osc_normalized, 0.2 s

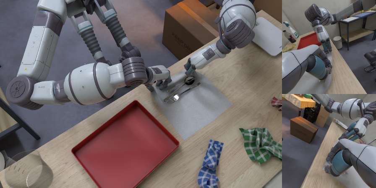R 641 -84 871, 0 0 -100, 8 100 0, 18, tips 21 38 153, 30 75 155, 6 77 155. L 675 86 908, -26 0 -97, -1 100 0, 0, tips 22 -55 149, 29 -67 153, 6 -67 153. Base. Camera 1069 -467 1790, -41 29 -87, 58 81 0

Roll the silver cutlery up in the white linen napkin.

[0.004, 0.013, 0.000, 0.000, 0.000, 0.000, 0.86, 0.000, 0.013, 0.002, 0.000, -0.025, 0.000, 0.000, -0.025, 0.001, -0.001, -0.002, 0.003, 0.000, 0.000, 0.000, 1.00, 0.000, 0.000, 0.000, 0.000, 0.000, 0.000, 0.000, 0.000, 0.000, 0.000, 0.000, 0.000]
